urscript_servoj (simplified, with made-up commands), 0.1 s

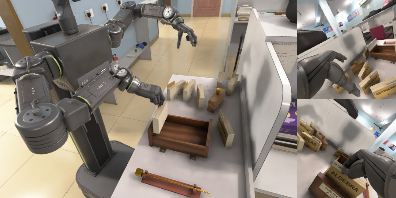R joints 87 34 -94 134 30 -77 93, 443 15 157, 23 22 -95, 91 28 29, 0, tips 13 36 104, 19 45 105, 6 43 106, -8 36 47, -18 35 42. L joints 65 115 -64 121 130 -36 -16, 400 391 251, 22 -36 -91, -93 20 -31, 81, tips 13 11 103, 20 -89 104, 6 -89 105, -8 -34 56, -18 -33 50. Torso joints 707. Base. Camera 736 -470 598, -46 66 -59, 85 52 -8
right: servoj([1.5149, 0.5862, -1.6385, 2.3376, 0.5293, -1.3384, 1.6202])
right: rq_move(255)
right: set_thumb([0.013, 0.036, 0.104])
right: set_index([0.019, 0.045, 0.105])
right: set_middle([0.006, 0.043, 0.106])
right: set_ring([-0.008, 0.036, 0.047])
right: set_little([-0.018, 0.035, 0.042])
left: servoj([1.1409, 2.0053, -1.1095, 2.1180, 2.2767, -0.6266, -0.2762])
left: rq_move(0)
left: set_thumb([0.013, 0.011, 0.103])
left: set_index([0.020, -0.089, 0.104])
left: set_middle([0.006, -0.089, 0.105])
left: set_ring([-0.008, -0.034, 0.056])
left: set_little([-0.018, -0.033, 0.050])
set_torso([0.707])
set_base([0.000, 0.000, 0.0000])

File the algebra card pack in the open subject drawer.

right: servoj([1.5499, 0.5803, -1.7132, 2.3593, 0.5016, -1.3256, 1.6734])
right: set_thumb([0.018, 0.072, 0.079])
right: set_index([0.015, 0.026, 0.094])
right: set_middle([0.003, 0.022, 0.092])
right: set_ring([-0.008, 0.035, 0.047])
left: servoj([1.1403, 2.0050, -1.1058, 2.1169, 2.2763, -0.6295, -0.2737])
left: set_thumb([0.013, 0.010, 0.103])
left: set_index([0.019, -0.089, 0.104])
left: set_middle([0.006, -0.090, 0.105])
left: set_little([-0.018, -0.033, 0.051])
set_torso([0.706])
set_base([0.000, 0.000, -0.0003])
